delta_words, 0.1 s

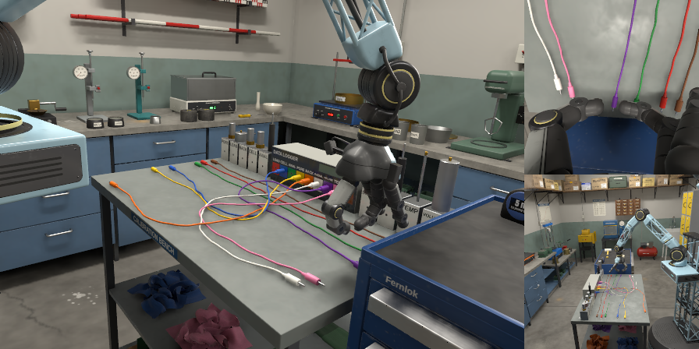R 188 318 706, -10 99 2, 79 7 61, 23, tips 0 -24 158, 30 125 157, 0 22 160, -30 123 159. Base. Camera 1242, 2 29 96, 100 -6 0

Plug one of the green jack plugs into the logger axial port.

R right 42 up 6 away 18 tipaway 1 tipright 7 open 1t500500500i500500501m500500501r500502498
